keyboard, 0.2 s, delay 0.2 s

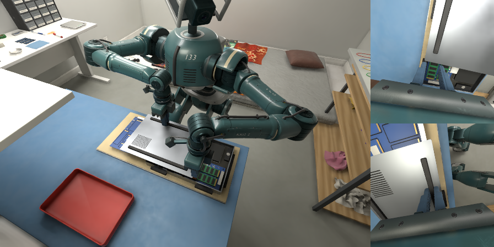R -83 564 541, 0 100 -1, 39 0 92, 11. L 41 551 306, 0 100 -1, 39 1 92, 30. Base. Camera 637, 0 73 69, 100 0 0

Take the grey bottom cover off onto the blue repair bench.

R> a43 w19 x11 L> d11 r4 w19
